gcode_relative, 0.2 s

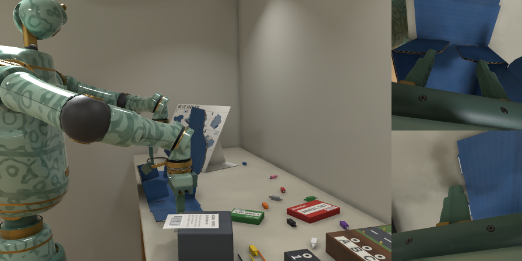R 480 -271 818, -1 0 -100, -5 100 0, 0. L 471 121 887, 2 1 -100, 100 -5 2, 64. Base. Camera 363 -1134 1165, 19 97 -14, 98 -19 -3

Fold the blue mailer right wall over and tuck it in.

T1 G91 G1 X0.0 Y0.6 Z-9.4
T2 G91 G1 X0.0 Y0.0 Z0.0 A0.0 B0.0 C0.0 S64.9
